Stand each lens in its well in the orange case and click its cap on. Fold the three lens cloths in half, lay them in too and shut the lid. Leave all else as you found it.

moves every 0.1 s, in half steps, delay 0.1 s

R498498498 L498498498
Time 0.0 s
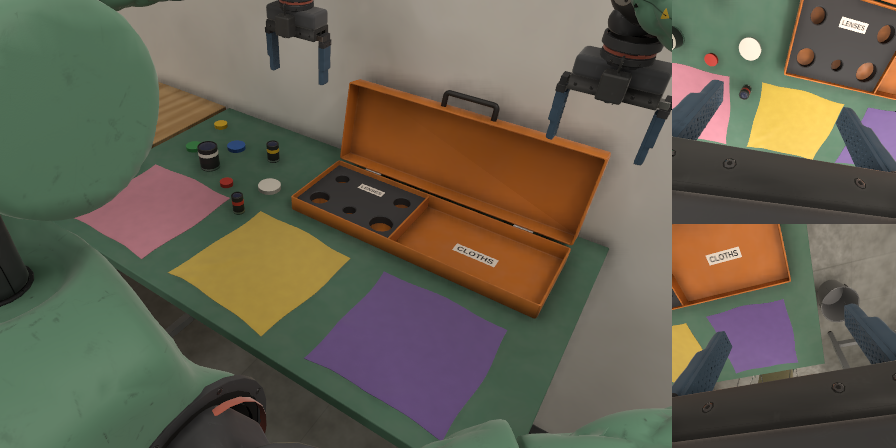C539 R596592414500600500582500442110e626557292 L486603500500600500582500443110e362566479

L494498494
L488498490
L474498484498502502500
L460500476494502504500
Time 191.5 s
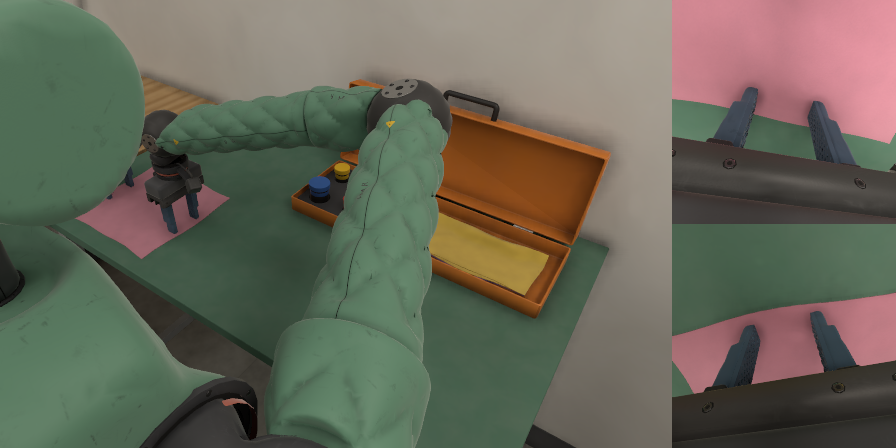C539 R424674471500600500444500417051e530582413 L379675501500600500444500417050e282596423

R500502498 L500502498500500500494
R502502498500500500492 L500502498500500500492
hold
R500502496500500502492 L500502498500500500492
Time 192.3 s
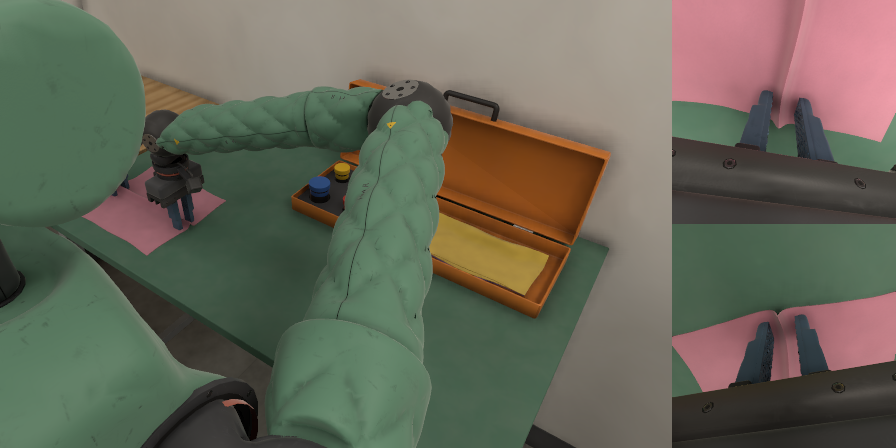C539 R424674471500600500444500417023e530583412 L379675501500600500444500417023e282596423

hold
R502502496500500500492 L500502498500500500492
R502502496500500500492 L500502498500500500492
R500502496500500500495 L500502498500500500495
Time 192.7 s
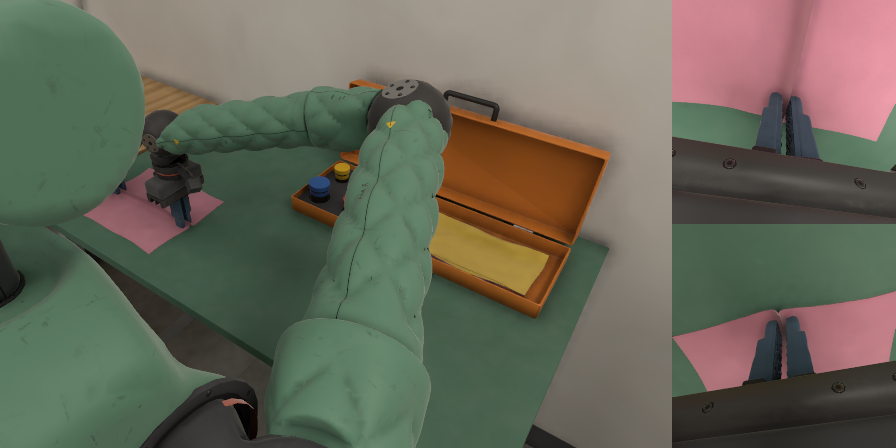C539 R424674471500600500444500417007e530582412 L379675501500600500444500417006e282596423

L500500498
hold
L500502496
hold
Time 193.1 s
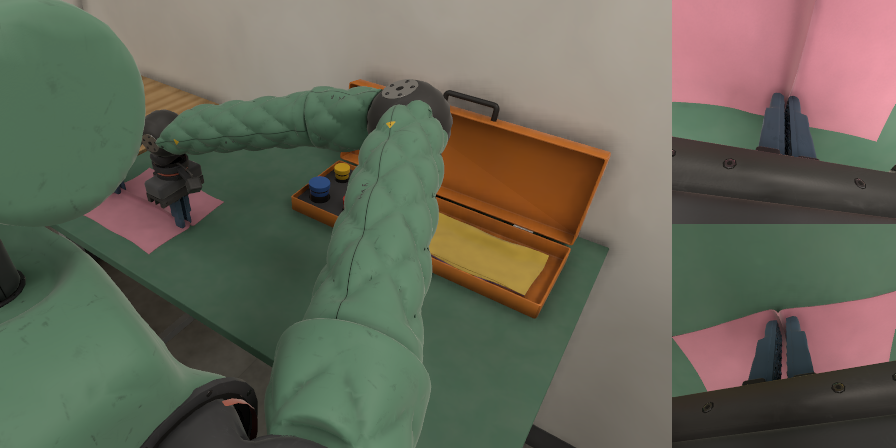C539 R424674471500600500444500417006e530582412 L379675501500600500444500417003e282596423

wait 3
R500498498 L500496496
R500494498 L500492496
R500482496 L500482496
R502470496 L502468498
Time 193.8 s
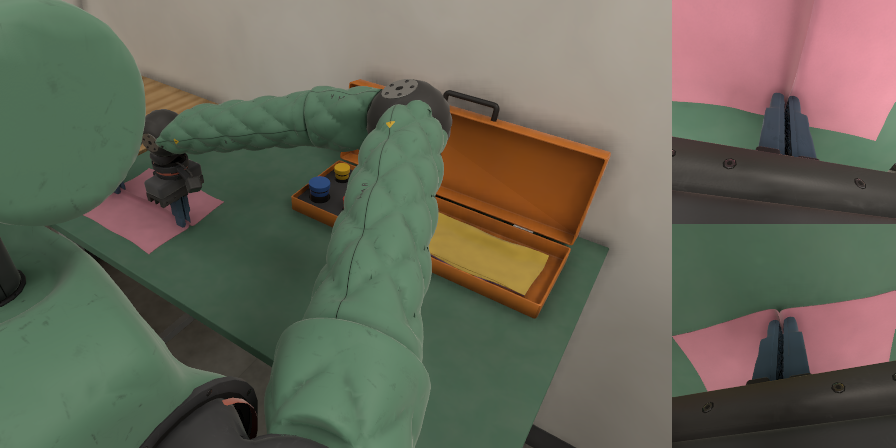C539 R423674471500600500444500417003e530582413 L379674501500600500444500417003e282596423

R502458496 L502456498
R502452498 L502450496
R500446498 L500446496
R500446498 L502446498
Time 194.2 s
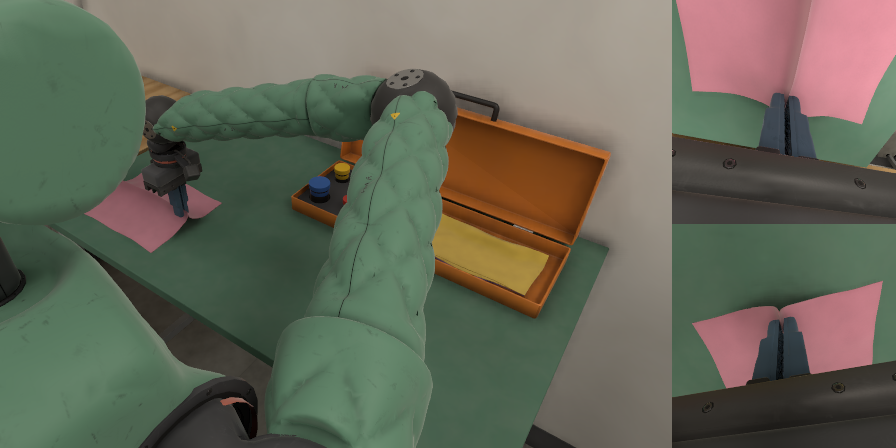C539 R424666471500600500444500417003e531578412 L379666501500600500444500417003e281596422

R500448496 L502446498
R504448496 L504446496
R508448496 L508448494
R512448494 L512448494
